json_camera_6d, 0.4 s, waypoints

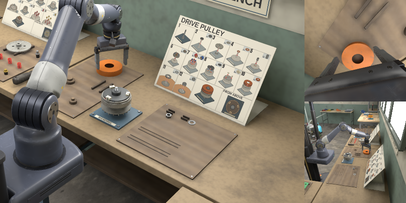R -169 -157 1985, -5 84 54, -91 18 -36, 110. Base. Camera 1000, 5 -84 -54
{"arm": {"position": [-0.169, -0.157, 1.985], "rotation": [0.401, 0.510, -0.761, -0.915, 0.180, -0.361], "gripper": 0.110}, "base": [0.000, 0.000, 0.000]}

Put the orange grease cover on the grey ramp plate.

{"arm": {"position": [-0.171, -0.132, 2.001], "rotation": [0.401, 0.510, -0.761, -0.915, 0.180, -0.361], "gripper": 0.110}, "base": [0.000, 0.000, 0.000]}
